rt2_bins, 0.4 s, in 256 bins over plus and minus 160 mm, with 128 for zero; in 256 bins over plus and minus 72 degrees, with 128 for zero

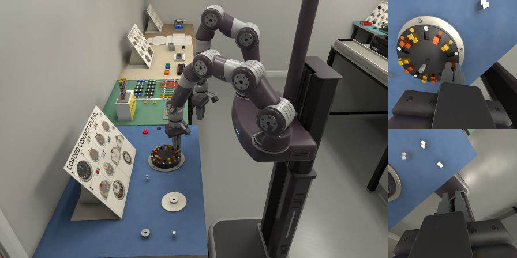R 276 -263 122, -1 0 -100, -52 -85 0, 14. L 400 -90 69, 1 0 -100, -92 -39 0, 7. Base. Camera 374 963 877, -4 -83 -56, -100 5 0

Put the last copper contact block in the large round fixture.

0 128 128 128 128 128 128 217 129 128 122 128 128 128 255 128 128 128
